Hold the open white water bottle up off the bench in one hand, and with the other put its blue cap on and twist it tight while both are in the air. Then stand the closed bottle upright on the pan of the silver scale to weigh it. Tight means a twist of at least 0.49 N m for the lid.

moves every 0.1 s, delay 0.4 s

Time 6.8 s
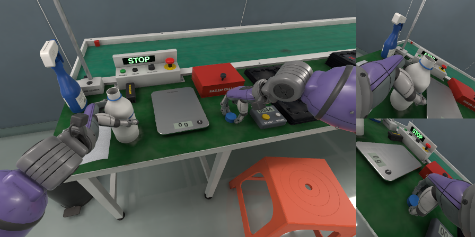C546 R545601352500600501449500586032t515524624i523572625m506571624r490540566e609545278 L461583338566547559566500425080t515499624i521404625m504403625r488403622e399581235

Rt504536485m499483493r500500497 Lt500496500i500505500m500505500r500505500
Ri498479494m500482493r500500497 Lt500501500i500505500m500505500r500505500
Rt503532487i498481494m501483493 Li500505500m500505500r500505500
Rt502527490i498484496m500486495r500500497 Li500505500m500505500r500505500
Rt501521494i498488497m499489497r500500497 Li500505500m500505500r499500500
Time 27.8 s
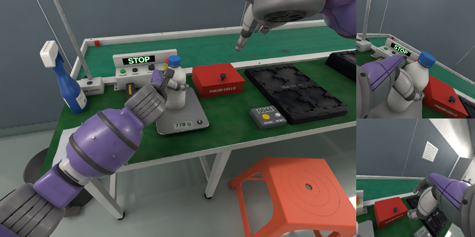C546 R539536353497587550558461572050t515514624i524579625m506579625r490540566e598504289 L500579370569545557562504422049t516487624i521425625m504420625r488417621e433579270

hold
hold
L500500500t501473495i499514497m500508498r501505500
Lt500494500i500504500m500502500r500501500
Lt500501500i500499500m500499500r500499500
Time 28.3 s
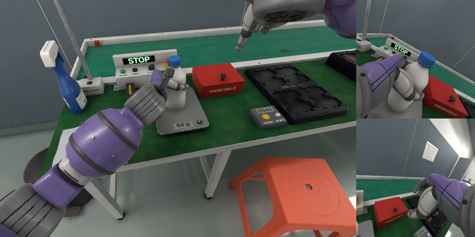C546 R539536353497587550558461572050t515514624i524579625m506579625r490540566e598504289 L500579370569545557562504422049t515487624i521425625m504420625r487417621e433579270

L500500500t500501500i500499500m500499500r500499500
Lt500501500i500499500m500498500r500498500
Lt500501500i500499500m500498500r500498500
Lt500505500i500492500m500493500r500493500
Lt500510500i500484500m500488500r500489500
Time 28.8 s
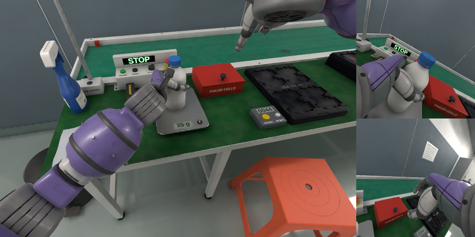C546 R539536353497587550558461572050t515514624i524579625m506579625r490540566e598504289 L500579370569545557562504422055t515490624i521422625m504418625r487415621e433579270

Lt500515500i500479499m500484500r500488500
Li500484500m500487500r500490500
Lt500507500i500493500m500494500r500493500
Lm500498500r500497500
L498500499
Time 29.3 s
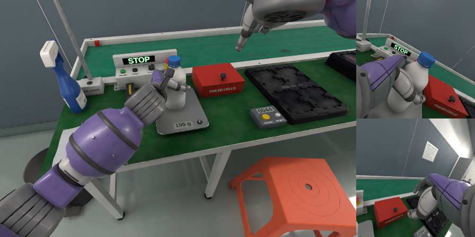C546 R539536353497587550558461572050t515514624i524579625m506579625r490540566e598504289 L500579370569545557562504422085t515503624i521403625m504403625r487403621e433579270

L494499495r500501500
L487498489
L481496484
L476493480e473502485
L472489476e469499484
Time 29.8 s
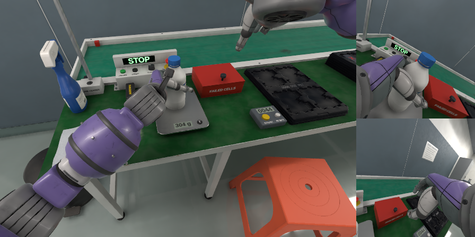C546 R539536353497587550558461572050t515514624i524579625m506579625r490540566e598504289 L498579368569545557562504422093t515507624i521399625m504400625r487399621e432580269

L470485475e467496483
L471480475e469493484
L472478476e470490485
L476479479e474490487
L480482483e479490489
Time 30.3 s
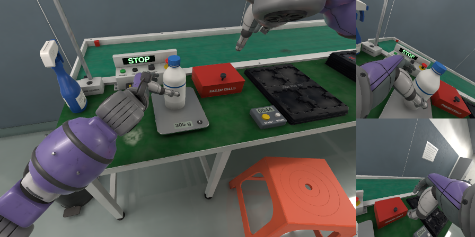C546 R539536353497587550558461572050t515514624i524579625m506579625r490540566e598504288 L484573357569545557562504422093t515507624i521399625m504400625r487399621e418580261

L484485487e484492491
L489490491e488494494
L495496496
hold
L500499500
